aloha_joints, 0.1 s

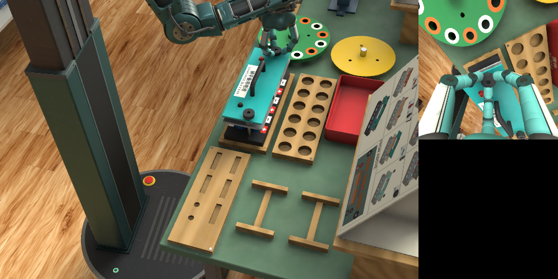R joints -23 14 91 41 -104 97, 395 214 117, 0 0 -100, 45 -89 0, 22, tips 0 -19 150, 16 9 150, -17 10 150. Torso joints 803. Base. Camera 562 -1014 1114, -21 64 -74, 97 22 -8
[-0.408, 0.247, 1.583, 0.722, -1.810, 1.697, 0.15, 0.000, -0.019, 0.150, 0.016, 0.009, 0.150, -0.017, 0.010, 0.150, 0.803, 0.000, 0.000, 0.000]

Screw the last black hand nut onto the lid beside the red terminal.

[-0.412, 0.179, 1.683, 0.676, -1.639, 1.942, 0.04, 0.000, 0.007, 0.134, -0.018, -0.011, 0.121, 0.017, -0.010, 0.124, 0.803, 0.000, 0.000, 0.000]
